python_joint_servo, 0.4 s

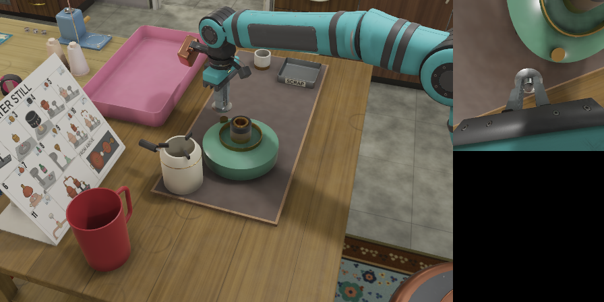R joints -16 25 79 0 75 -5, 869 227 84, -1 0 -100, -35 94 0, 20. Base. Camera 59 835 857, 58 -44 -69, -61 -79 -1
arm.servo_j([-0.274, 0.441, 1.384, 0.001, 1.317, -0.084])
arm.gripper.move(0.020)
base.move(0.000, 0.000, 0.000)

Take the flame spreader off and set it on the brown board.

arm.servo_j([-0.275, 0.454, 1.440, 0.001, 1.245, -0.083])
arm.gripper.move(0.010)
